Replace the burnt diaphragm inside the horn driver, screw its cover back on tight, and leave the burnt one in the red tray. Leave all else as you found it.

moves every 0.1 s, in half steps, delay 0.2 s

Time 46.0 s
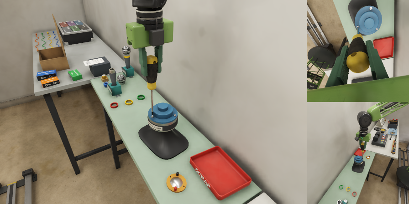C534 R498566376500600500595500532032e446466279

R500512500500532500500
R499516502500492500500
R500510500500454500500
R500508500500430500500
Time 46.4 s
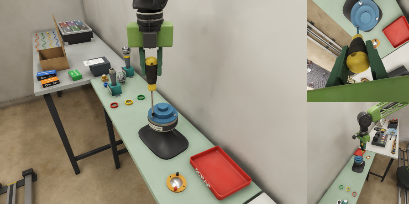C534 R498567376500600500600500498032e447467279

R501508503498420499500
R499508502498418499500
R500508500500420500500
R500508500500420500500
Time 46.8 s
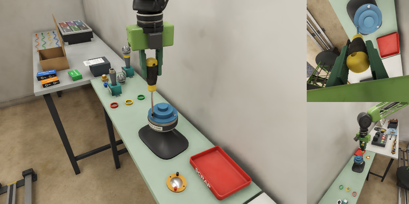C534 R498567376500600500588500547032e446467279

R500508500500418500500
R499508502498418499500
R500508500499420502500
R500508500499420502500
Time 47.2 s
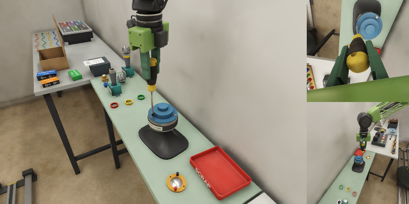C534 R498567376500600500545499589032e446466279

R500508500500420500500
R499508502498420499500
R500508500499418502500
R500508500499418502500
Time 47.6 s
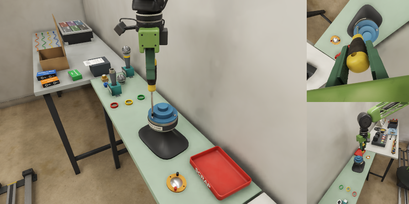C534 R498567376500600500487500599032e446467279

R500508500500420500500
R500508500500420500500
R500508500499418502500
R500508500499418502500
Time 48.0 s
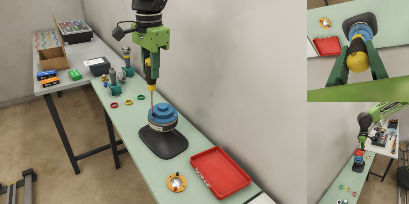C534 R498567376500600500433500574032e446466279

R498508499500420500500
R498508499500420500500
R500508500499420502500
R500508500499420502500
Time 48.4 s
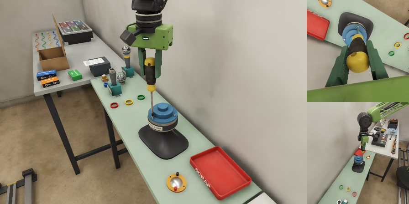C534 R498567375501600501403500523032e446466279

R500508500499418502500
R500508500499418502500
R500508500499420502500
R501508498500420500500
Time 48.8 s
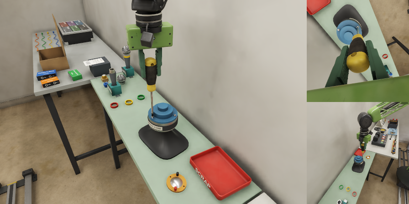C534 R498567375500600500407500463032e446466279

R500508500498420499500
R500508500497420501500
R500508500499418502500
R501508498499418502500
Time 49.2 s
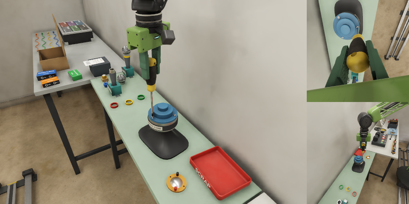C534 R498567375501600500444500417032e446466279

R500508500499430502500
R500508500497460501500
hold
hold
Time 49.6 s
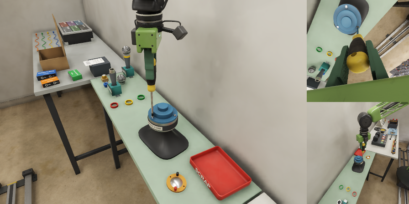C534 R498567375500600500493500400032e446466279

R500498500
R500490500500504500500
R500488500500532500500
R498492499500562500500
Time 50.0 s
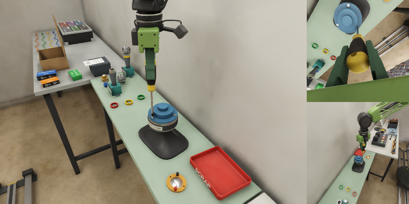C534 R498567375500600500495500400032e446466279

R500500500500576500500
R498500499500578500500
R500498500500578500500
R499500502500578500500
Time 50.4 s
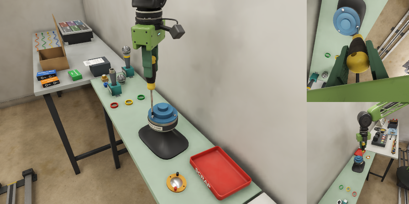C534 R498566375500600500450500413032e446466278

R500500500500578500500
R500500500500578500500
R500500500500578500500
R499500502500578500500
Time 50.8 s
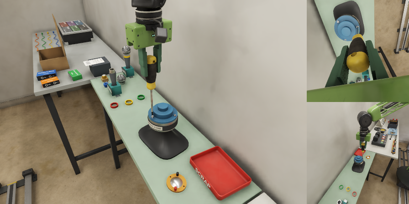C534 R498566375500600500410500456032e446466279

R499500502500578500500
R500500500500580500500
R500500500500580500500
R500498500500578500500
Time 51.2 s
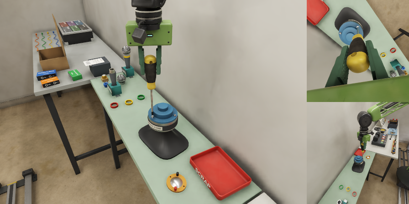C534 R498566376500600500401500515032e446466279

R500500500500578500500
R500500500500578500500
R502500501500578500500
R502500501500578500500
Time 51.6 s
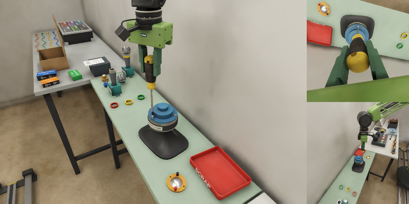C534 R498566376500600500427500569032e446466279

R500500500500578500500
R500500500500578500500
R500502500500570500500
R500510500500540500500
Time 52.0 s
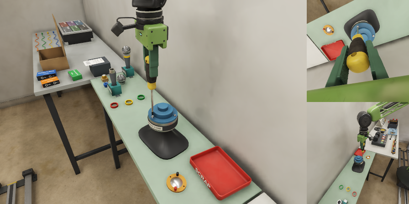C534 R498566376500600500479500598032e446466279

R500516500500502500500
R500512500500460500500
R500508500500432500500
R499508502500422500500
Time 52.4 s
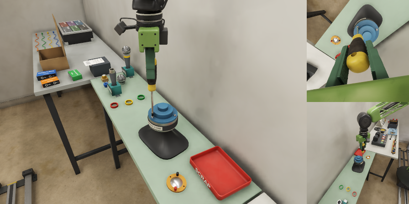C534 R498567376500600500497500600032e446466279

R499508502500420500500
R500508500500418500500
R500508500499418502500
R500508500499420502500
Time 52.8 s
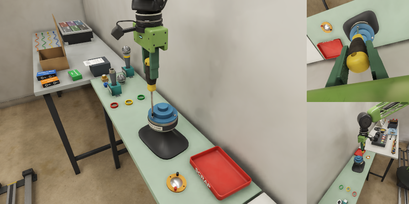C534 R498567376500600500443500582032e446466279

R500508500500420500500
R498508499500420500500
R500508500499418502500
R500508500499418502500
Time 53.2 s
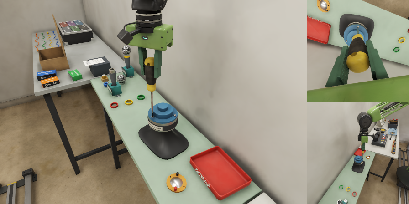C534 R498567375500600500406500535032e446466279

R500508500499420502500
R500508500500420500500
R500508500500420500500
R500508500499420502500
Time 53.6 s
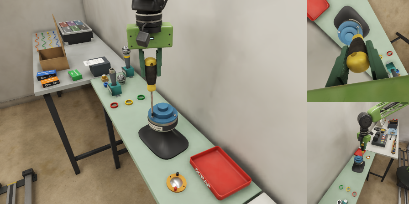C534 R498567375500600500403500475032e446466279

R500508500497418501500
R500508500498418499500
R500508500500420500500
R503508499499420502500
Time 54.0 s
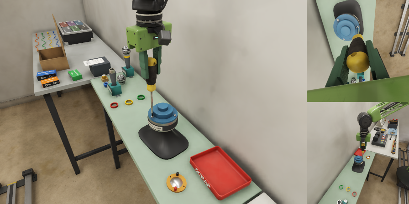C534 R498567375500600500434500424032e446466279

R503508499499420502500
R500508500498434499500
R500508500498466499500
R500508500
